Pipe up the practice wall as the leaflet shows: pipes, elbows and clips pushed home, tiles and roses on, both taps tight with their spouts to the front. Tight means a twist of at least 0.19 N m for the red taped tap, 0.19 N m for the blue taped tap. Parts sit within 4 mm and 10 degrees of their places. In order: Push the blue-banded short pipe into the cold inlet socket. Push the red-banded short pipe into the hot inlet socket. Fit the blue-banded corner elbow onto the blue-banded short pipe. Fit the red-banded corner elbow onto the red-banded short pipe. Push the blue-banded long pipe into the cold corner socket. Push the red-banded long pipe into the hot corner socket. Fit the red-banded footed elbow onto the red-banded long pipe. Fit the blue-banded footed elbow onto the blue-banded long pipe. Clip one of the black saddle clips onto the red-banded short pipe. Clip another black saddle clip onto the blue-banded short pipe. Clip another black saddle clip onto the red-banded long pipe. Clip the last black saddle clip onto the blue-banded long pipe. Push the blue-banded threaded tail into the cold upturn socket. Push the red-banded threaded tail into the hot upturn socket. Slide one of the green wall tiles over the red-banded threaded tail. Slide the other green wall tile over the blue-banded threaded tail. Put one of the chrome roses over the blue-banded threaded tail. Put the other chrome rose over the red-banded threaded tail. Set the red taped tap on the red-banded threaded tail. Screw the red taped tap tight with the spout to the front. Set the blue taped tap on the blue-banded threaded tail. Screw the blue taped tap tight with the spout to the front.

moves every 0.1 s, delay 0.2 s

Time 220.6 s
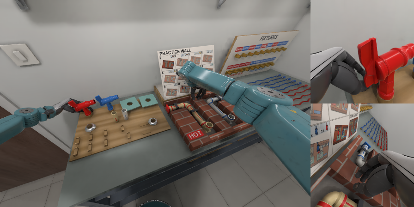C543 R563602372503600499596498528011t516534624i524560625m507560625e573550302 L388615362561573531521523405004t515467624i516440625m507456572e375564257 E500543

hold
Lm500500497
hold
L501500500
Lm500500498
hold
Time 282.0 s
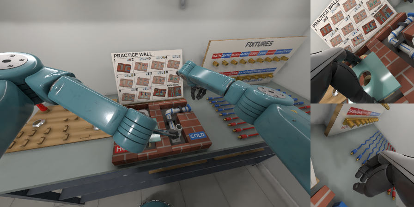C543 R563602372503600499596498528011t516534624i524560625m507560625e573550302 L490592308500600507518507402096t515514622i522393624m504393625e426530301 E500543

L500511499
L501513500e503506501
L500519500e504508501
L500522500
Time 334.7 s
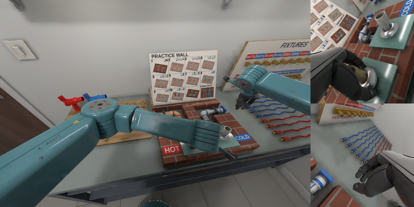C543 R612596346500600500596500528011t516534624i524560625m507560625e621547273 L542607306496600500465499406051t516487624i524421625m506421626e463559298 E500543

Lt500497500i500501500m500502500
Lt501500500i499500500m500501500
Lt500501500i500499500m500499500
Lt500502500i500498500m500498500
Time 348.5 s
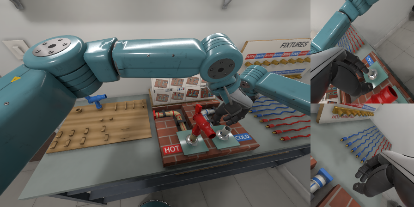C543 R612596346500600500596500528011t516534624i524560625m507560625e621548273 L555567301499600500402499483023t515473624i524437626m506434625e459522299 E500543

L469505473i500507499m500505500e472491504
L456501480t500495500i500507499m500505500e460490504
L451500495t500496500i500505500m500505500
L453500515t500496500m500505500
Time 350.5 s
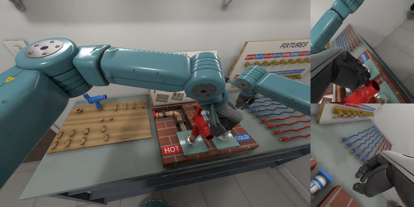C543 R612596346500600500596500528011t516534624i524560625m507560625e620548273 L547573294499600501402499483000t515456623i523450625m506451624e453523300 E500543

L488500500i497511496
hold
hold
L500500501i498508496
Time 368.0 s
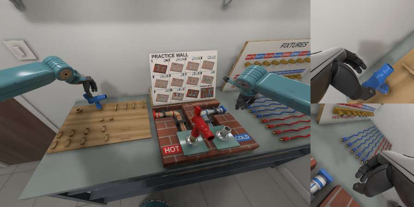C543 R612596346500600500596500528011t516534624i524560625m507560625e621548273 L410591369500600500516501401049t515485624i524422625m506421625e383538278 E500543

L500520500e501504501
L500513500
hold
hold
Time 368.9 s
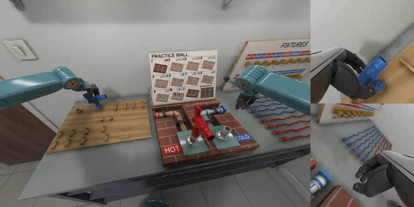C543 R612596346500600500596500528011t516534624i524560625m507560625e621547273 L410600368499600501518501402044t515483624i524424625m506424625e384541278 E500543

Lt500496500i500505500m500505500
Lt499496500i500505500m500505500
Lt499500500i500506500m501500500
Lt500494499i499502499m500502499
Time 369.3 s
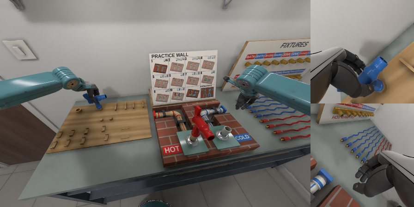C543 R612596346500600500596500528011t516534624i524560625m507560625e621547273 L410600368499600501518501402033t516478625i524430626m506430625e384541278 E500543

Lt501488497i499504498m500504498
Lt502482496i499506498m499507498
Lt502484496
Li499508498m500508498
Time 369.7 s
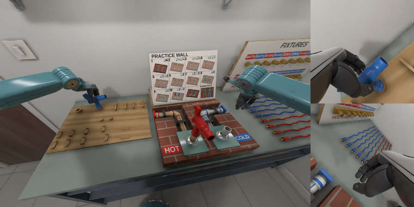C543 R612596346500600500596500528011t516534624i524560625m507560625e621547273 L410600368499600501518501402030t515477624i524432625m506431625e384541278 E500543

hold
hold
L500488500
L501478499500501500500
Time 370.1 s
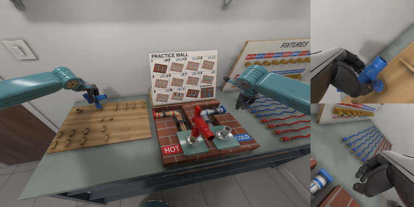C543 R612596346500600500596500528011t516534624i524560625m507560625e621547273 L410600368498600501518501402029t516475624i524432625m507431625e384541278 E500543

L507478498500503500500
L516484495500505500500
L531486491500510500500
L544485486500514500500
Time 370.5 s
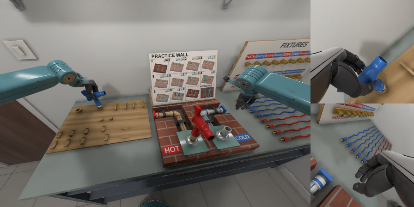C543 R612596346500600500596500528011t516534624i524560625m507560625e621547273 L412593368499600501515501401029t516476624i524432625m507431625e384539278 E500543

L554484483500517500500e505491505
L558483482500519500500e508490508
L559483482499519500500e511489510
L559483481499519500500
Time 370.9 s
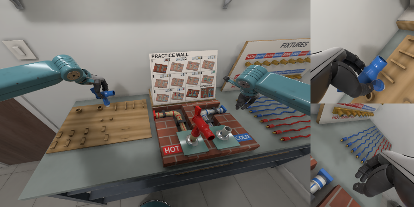C543 R612596346500600500596500528011t516534624i524560625m507560625e621547273 L432586362499600502494502400029t516476624i524432625m507431625e385536279 E500543

L560483481499519500500
L560483481499519499500
L559482482500520499500
L558482482500520500500e526488517
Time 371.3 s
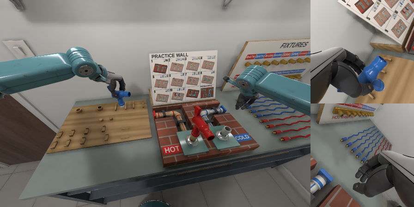C543 R612596346500600500596500528011t516534624i524560625m507560625e621548273 L457579354498600501466500406029t516476624i524432625m507431625e391532284 E500543

L559482481500519500500
L559483481499519500500
L559483482499519499500
L559483482500519499500e538491515
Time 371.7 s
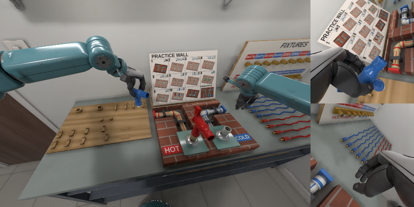C543 R612596346500600500596500528011t516534624i524560625m507560625e621548273 L483572346499600501440500420029t516476624i524432625m507431625e402528292 E500543

L558483481500519500500e540491513
L555483482500518500500e541493511
L544487486499514499500e535496508
L531491491500510499500
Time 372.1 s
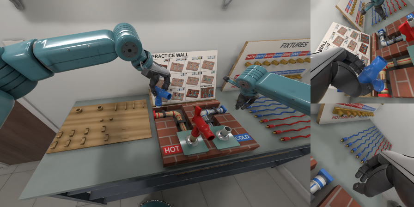C543 R612596346500600500596500528011t516534624i524560625m507560625e621547273 L507564338499600501420500440029t516476624i524432625m507431625e418525298 E500543

L516495495500506499500
hold
hold
hold
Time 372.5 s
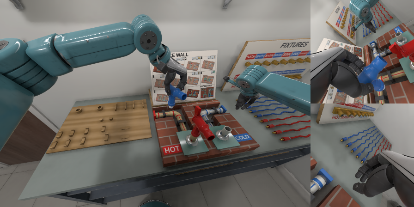C543 R612596346500600500596500528011t516534624i524560625m507560625e621547273 L519561334500600500413500451029t516476624i524432625m507431625e429523301 E500543

hold
B500499499
B502495491
B504488475
B507481459
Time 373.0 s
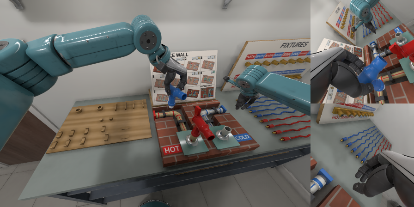C543 R612596346500600500596500528011t516534624i524560625m507560625e621547273 L519561334500600500413500450029t516476624i524432625m507431625e429523301 E500543

B509475446
Lt500485496 B510471438
B510470436
B510471439
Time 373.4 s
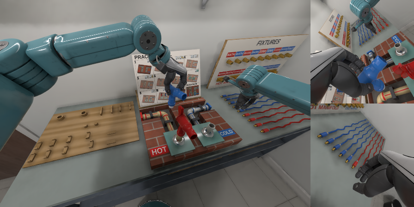C543 R612596346500600500596500528011t516534624i524560625m507560625e621547273 L519561334500600500413500450029t516476624i524432625m507431625e429524301 E500543

B509475447
B507481459
B504489475
hold
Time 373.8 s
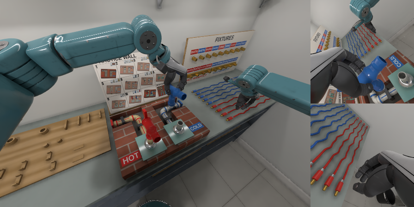C543 R612596346500600500596500528011t516534624i524560625m507560625e620547273 L519561334500600500413500450029t515476624i524432625m507431625e429523301 E500543

hold
hold
hold
hold
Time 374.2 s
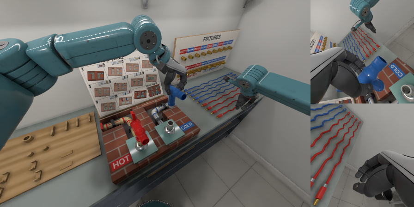C543 R612596346500600500596500528011t516534624i524560625m507560625e621547273 L519561334500600500413500450029t515476624i524432625m507431625e430523301 E500543

hold
hold
L500505490
L501511479501500501500
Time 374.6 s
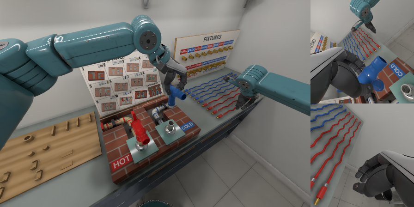C543 R612596346500600500596500528011t516534624i524560625m507560625e621547273 L519561334500600500413500450029t515476624i524432625m507431625e429523301 E500543

L501516470502500502500
L502517468502500502500
L501515475501500502500
L501512485
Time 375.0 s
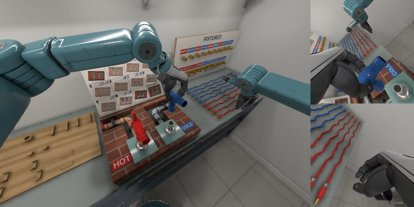C543 R612596346500600500596500528011t516534624i524560625m507560625e621547273 L519565327499600502413500450029t515476624i524432625m507431625e427524300 E500543

L500507493
hold
hold
hold
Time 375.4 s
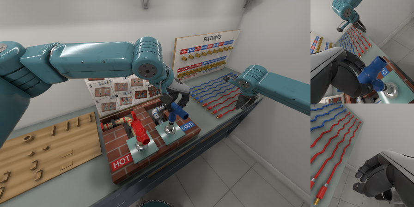C543 R612596346500600500596500528011t516534624i524560625m507560625e621547273 L519570319497600503413499450029t515476624i524432625m507431625e427525300 E500543

hold
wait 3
L500505500501500500500
L500511500
L500513501e501504501
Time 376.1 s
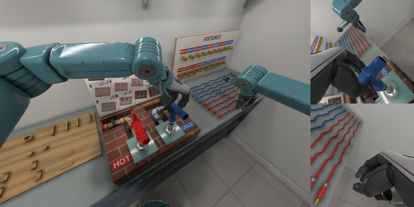C543 R612596346500600500596500528011t516534624i524560625m507560625e621547273 L519570319497600503413499450029t515476624i524432625m507431625e427525300 E500543

L500510501e500501500
L500506500
hold
Lt502485497i499507499m499508497
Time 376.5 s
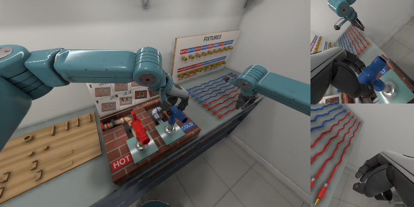C543 R612596346500600500596500528011t516534624i524560625m507560625e621548273 L519575320497600504413499450029t515476624i524432625m507432625e427526301 E500543

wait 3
L500501501t501492499i500503500m500504499
Lt500499500i500500499m501500500
L500501500t500501500i500499500m500499500
L500499500t500501500i500498500m500498500
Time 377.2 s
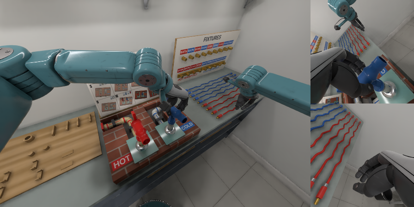C543 R612596346500600500596500528011t516534624i524560625m507560625e621548273 L519575320497600504413499450030t515477624i524433626m506432625e427526301 E500543

L500488500t500502500i500498500m499498500
L501477500t500502500i500497500m500497500
L505476500t500507500i500492500m500492500
L512482500t500496500i500503500m500503500
L523490500t500493500i500505500m500505500
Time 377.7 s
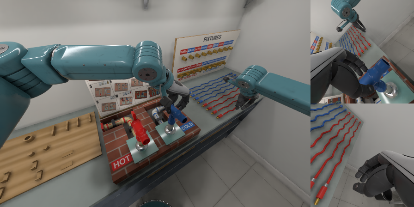C543 R612596346500600500596500528011t516534624i524560625m507560625e621548273 L519570320497600504413499450035t515479625i524430625m506429625e427524300 E500543

L531495500t500493500i500505500m500505500
L528503500t500494500i500505500m500505500
L518510500t500495500i500505500m500505500
L508517500t500495500i500505500m500505500
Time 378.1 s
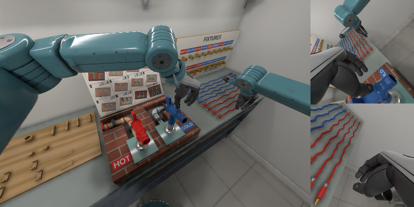C543 R612596346500600500596500528011t516534624i524560625m507560625e621548273 L528565320497600504413499450030t515476625i524432625m506431625e436521301 E500543

L501519497t500495500i500505500m500505500e500504501
L491513480t500495500i500505500m500505500e489500500
L480504464t500495500i500505500m500505500e479494498
L466501466t500495500i500506500m500505500
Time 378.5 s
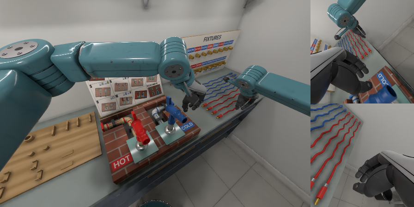C543 R612596346500600500596500528011t516534624i524560625m507560625e621548273 L533571319497600504413499450018t515470625i524437626m506437625e440524302 E500543

L456500478500500501500t500496500i500506500m500505500
L451500498t500496500i500506500m500505500
L453500516t499496500i500505500m500505500
L464501534t499496500m500505500e466508491
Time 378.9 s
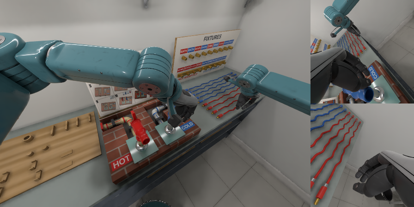C543 R612595346500600500596500528011t516534624i524560625m507560625e621547273 L520572306497600505413500450004t516463624i524444626m506443625e427521300 E500543

L478501545t500497499i499503499m500502499e482506495
L497501550t501491497i498506498m500504498
L515501547t502484494i498508497m499507497
L534501536t502481492i497510496m499508496
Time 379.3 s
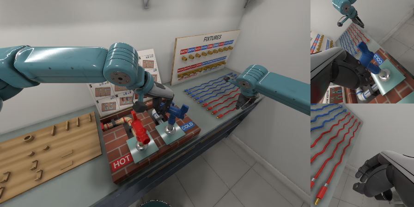C543 R612595346500600500596500528011t516534624i524560625m507560625e621547273 L505572318497600504413499450000t515459625i524449626m506449625e413525297 E500543

L545500522
L549500502e546497507
L548500483i498509496e541493503
L537500466e528491500
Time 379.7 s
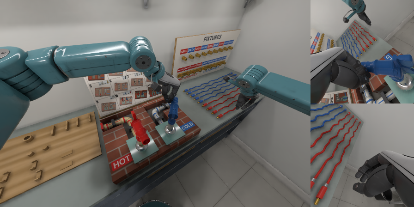C543 R612596346500600500596500528011t516534624i524560625m507560625e621547273 L516572334496600503413498450000t515456623i523450625m506451624e427527301 E500543

L522501455e512490498
L502499451
L485500452i497509496
L467501464
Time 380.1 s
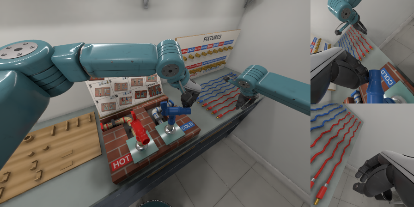C543 R612596346500600500596500528011t516534624i524560625m507560625e620547273 L532573322496600504413498450000t515455623i524451625m506450624e439524301 E500543

L459500478
L471500489e473497495
L489500496i497510496
hold
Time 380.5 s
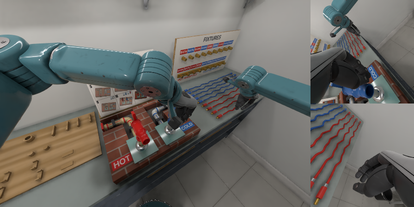C543 R612597346500600500596500528011t516534624i524560625m507560625e620548273 L520573307497600505413499450000t515455623i524450625m506450624e428522300 E500543

hold
L480500510i497509496
L462500521
L463500535
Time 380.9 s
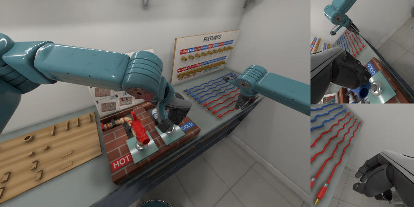C543 R612596346500600500596500528011t516534624i524560625m507560625e620548273 L518573305496600504413499450000t515455623i524450625m506450624e425521299 E500543

L477501544
L498501549e504506503
L516501547e523504509
L533500536e538503512
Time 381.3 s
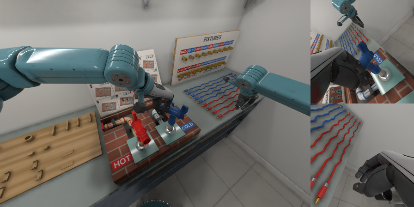C543 R612596346500600500596500528011t516534624i524560625m507560625e621548273 L505573319497600504413499450000t515455623i523450625m506450624e413525297 E500543

L544500522e546501511
L549500502e548498508
L548500483e540494503
L537500466
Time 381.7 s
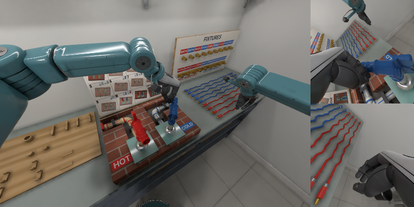C543 R612596346500600500596500528011t516534624i524560625m507560625e621547273 L516573334496600503413498450000t515455623i523450625m506450624e427526301 E500543

L523500455
L502501451
L484500453
L467500464e467493496
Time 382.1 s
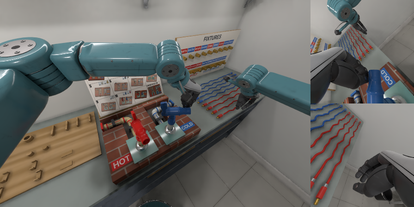C543 R612595346500600500596500528011t516534624i524560625m507560625e621547273 L532573322496600504413498450000t515455623i523450625m506450624e440523301 E500543

L456500478e457495493
L451501498e452501491
L453501516i498511496e452505489
L463501533i498509496
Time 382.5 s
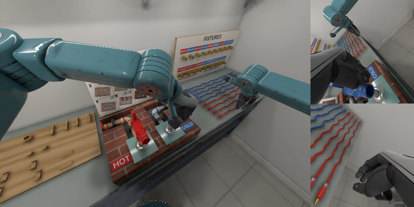C543 R612595346500600500596500528011t516534624i524560625m507560625e621547273 L520573306497600505413500450000t515455623i523450625m506450624e427520299 E500543

L478500545
L498501550
L516501547
L533500536e538503512
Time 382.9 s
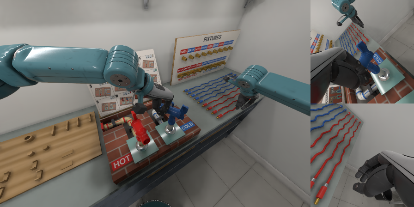C543 R612596346500600500596500528011t516534624i524560625m507560625e621548273 L505573319497600504413499450000t515455623i523450625m506450624e413523296 E500543

L545500522e547500511
L549500502e546496507
L548501483i498509496e541494503
L537500466
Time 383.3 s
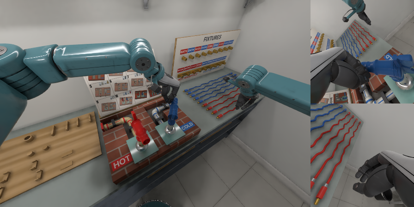C543 R612596346500600500596500528011t516534624i524560625m507560625e621548273 L516573334496600503413498450000t515455623i523450625m506450624e427525301 E500543

L522500455
L502500451
L485500453i497510496e482487497
L467500464i497508496
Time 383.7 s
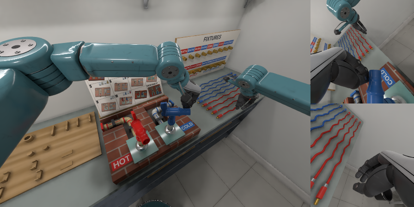C543 R612596346500600500596500528011t516534624i524560625m507560625e620548273 L532574322496600504413498450000t515455623i524451625m506450624e440522301 E500543

L455500478
L451500498
L454501513i497510496
L471501513i497509496
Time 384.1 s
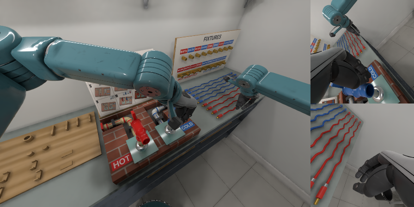C543 R612596346500600500596500528011t516534624i524560625m507560625e621547273 L520573306497600505413499450000t515455623i524450625m506450624e427519299 E500543

hold
hold
hold
L492500521e495500498
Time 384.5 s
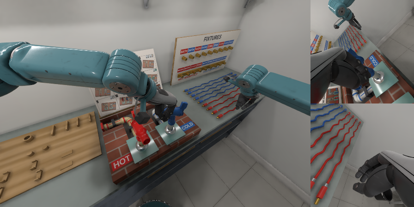C543 R612595346500600500596500528011t516534624i524560625m507560625e621547273 L507573310497600504413499450000t515455623i524451625m506450624e415521296 E500543

L487500542
L498501550
L515501547
L534500536
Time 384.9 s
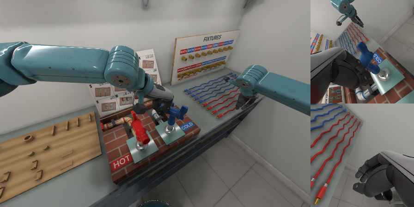C543 R612596346500600500596500528011t516534624i524560625m507560625e621548273 L505574319496600504413499450000t515455623i524450625m506450624e413522296 E500543

L545500522e547500511
L549501502e546497507
L547500484e540495503
L537500466e527493500
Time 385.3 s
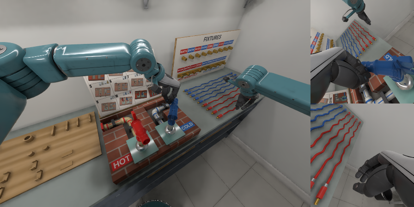C543 R612596346500600500596500528011t516534624i524560625m507560625e621548273 L517574334496600503413498450000t515455623i524451625m506450624e428525301 E500543

L522500455e514490498
L502500451e497488497
L484500453i497510496e481487496
L467501464i497509496e468491495
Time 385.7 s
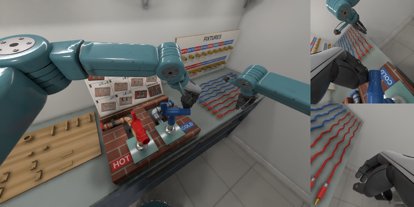C543 R612596346500600500596500528011t516534624i524560625m507560625e620547273 L532574322496600504413498450000t515455623i524450625m506450624e440521301 E500543

L456500478e458495493
L451501498i497509496e450501491
L453500516i497510496
L463500533i497509496
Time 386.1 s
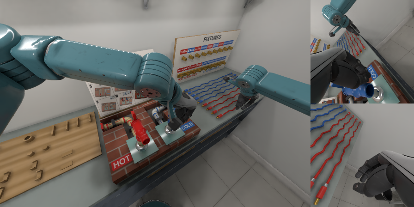C543 R612596346500600500596500528011t516534624i524560625m507560625e621547273 L520574307497600505413499450000t515454623i524450625m506450624e428517299 E500543

L478501544
L498501550
L516501548
L533501536e538503512
